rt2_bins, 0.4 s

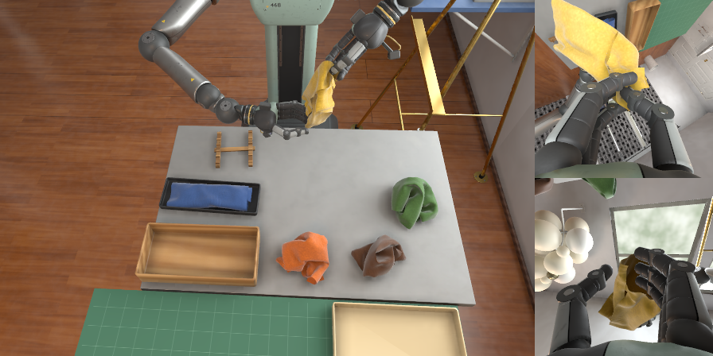R 626 42 988, 21 98 0, -98 21 0, 30, tips 0 -25 145, 23 23 147, 0 23 147, -23 23 147. L 633 106 1203, 38 -67 -64, 86 0 51, 0, tips 0 4 144, 23 8 143, 0 -13 149, -23 4 143. Base. Camera 1381 -4 1870, -54 -5 -84, -4 100 -4

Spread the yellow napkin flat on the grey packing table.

0 131 137 128 128 128 128 199 128 129 128 128 127 128 128 128 128 128 128 128 128 128 128 128 128 128 255 128 128 128 128 128 128 128 128 128 128 128 128 128 128 128
